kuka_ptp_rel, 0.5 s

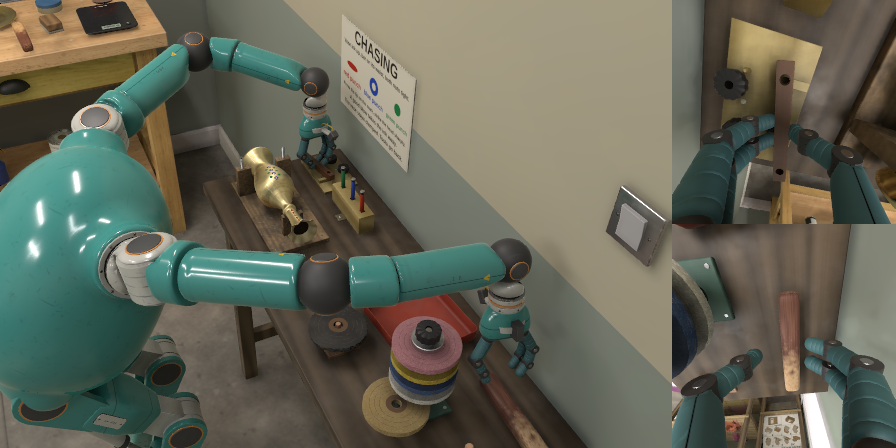R joints 126 77 -106 45 104 -85 -4, 610 -572 99, 0 -19 -98, 100 -7 1, 46, tips 0 -32 145, 12 31 146, -12 31 147. L joints 124 65 -96 81 -75 78 -128, 607 233 37, 0 -1 -100, -98 -21 0, 10, tips 0 12 145, 12 -16 146, -12 -16 146. Torso joints 338. Base. Camera 3 -1144 1092, 33 69 -64, 90 -43 1

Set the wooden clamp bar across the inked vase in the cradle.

R: GRIP(46.4)
L: PTP_REL {A1 8.44, A2 4.38, A3 -0.23, A4 4.97, A5 3.99, A6 6.54, A7 16.25}
L: GRIP(0.0)
